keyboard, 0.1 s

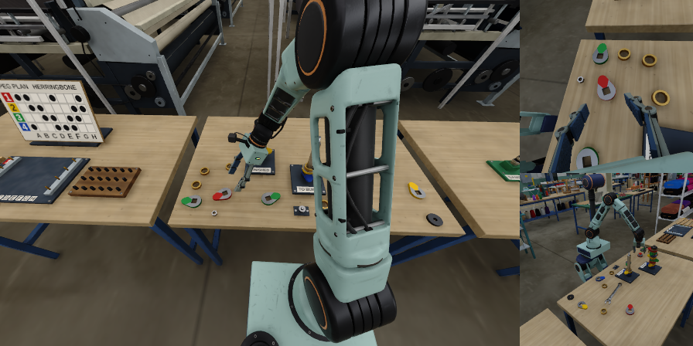R -95 550 408, -47 86 -18, -35 1 94, 80. Base. Camera 1487, 0 78 62, 100 0 0

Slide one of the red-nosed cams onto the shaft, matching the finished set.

> a10 f6 s2 q1
